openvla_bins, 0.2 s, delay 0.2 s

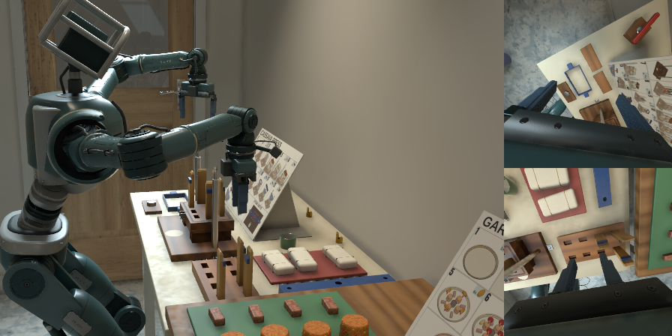R -30 89 1388, -3 97 26, 29 25 -92, 42. L -195 -184 2052, -3 97 26, 92 13 -37, 110. Base. Camera 658, 3 -97 -26

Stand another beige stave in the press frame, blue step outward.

133 144 106 128 128 128 98 128 128 128 128 128 128 255 128 128 128
